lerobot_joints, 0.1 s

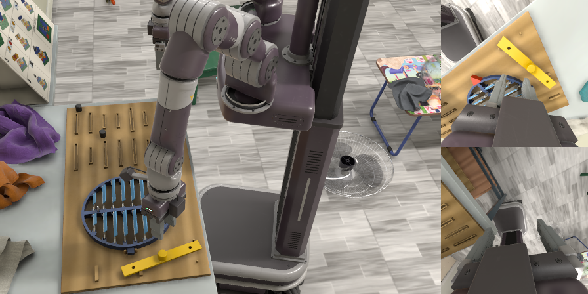R joints -16 19 26 123 0 13 16, 332 -111 89, 0 0 -100, 0 -100 0, 94. L joints 65 38 5 120 2 15 86, 210 507 76, 2 2 -100, 45 89 3, 35. Torso joints 707. Base. Camera 45 1221 1072, 5 -70 -71, -99 -12 5
{"right_j1.pos": -15.7, "right_j2.pos": 19.0, "right_j3.pos": 25.8, "right_j4.pos": 122.5, "right_j5.pos": 0.1, "right_j6.pos": 12.8, "right_j7.pos": 15.6, "right_grip.pos": 100, "left_j1.pos": 65.2, "left_j2.pos": 37.8, "left_j3.pos": 5.0, "left_j4.pos": 120.1, "left_j5.pos": 2.3, "left_j6.pos": 15.3, "left_j7.pos": 86.0, "left_grip.pos": 38, "t1.pos": 706.8, "forward.pos": 0.0, "left.pos": 0.0, "turn_left.pos": 0.0}

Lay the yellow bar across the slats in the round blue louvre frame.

{"right_j1.pos": -15.6, "right_j2.pos": 19.0, "right_j3.pos": 25.8, "right_j4.pos": 122.5, "right_j5.pos": 0.0, "right_j6.pos": 12.8, "right_j7.pos": 15.6, "right_grip.pos": 100, "left_j1.pos": 68.7, "left_j2.pos": 41.0, "left_j3.pos": 4.3, "left_j4.pos": 114.1, "left_j5.pos": 5.0, "left_j6.pos": 18.3, "left_j7.pos": 58.5, "left_grip.pos": 38, "t1.pos": 706.8, "forward.pos": -0.2, "left.pos": 0.0, "turn_left.pos": 0.0}
